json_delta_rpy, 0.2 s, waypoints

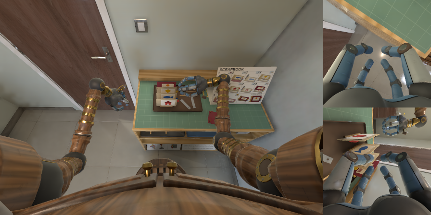R 673 -163 166, 4 94 -35, 72 22 66, 34, tips 0 -27 179, 26 0 179, 0 27 179, -26 0 179. L 613 280 71, 14 -25 -96, -29 -94 20, 40, tips 0 30 179, 30 0 179, 0 -29 179, -30 0 179. Base. Camera 103 -1 893, 50 -1 -87, -3 -100 0

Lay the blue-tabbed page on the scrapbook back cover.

{"right": {"position": {"x": -0.9, "y": 0.2, "z": -19.8}, "index": {"index_x": 0.3, "index_y": 0.0, "index_z": 0.1}, "middle": {"middle_x": 0.0, "middle_y": -0.1, "middle_z": 0.2}, "ring": {"ring_x": 0.1, "ring_y": 0.0, "ring_z": 0.2}}, "left": {"position": {"x": 0.1, "y": 0.2, "z": -18.8}, "grip": 0.21, "index": {"index_x": 0.4, "index_y": 0.0, "index_z": 0.2}, "middle": {"middle_x": 0.0, "middle_y": -0.4, "middle_z": 0.2}, "ring": {"ring_x": -0.6, "ring_y": 0.0, "ring_z": 0.3}}, "base": {"forward": -0.1, "left": -0.1, "turn_left": 0.0}}
